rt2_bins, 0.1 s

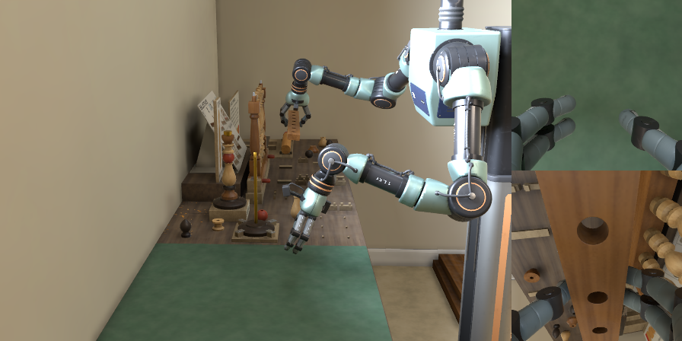R 489 -608 244, 13 -40 -91, 99 2 14, 39, tips 0 -28 145, 12 28 146, -12 28 147. L 480 329 119, 42 1 -91, 3 -100 0, 39, tips 0 29 145, 12 -27 147, -12 -27 147. Base. Camera 462 1716 681, 7 -96 -26, -100 -7 -1

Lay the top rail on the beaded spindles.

0 133 120 144 127 124 129 206 128 128 128 128 128 128 128 128 128 128 128 128 128 128 128 177 128 128 128 128 128 128 128 128 128 128 128 128
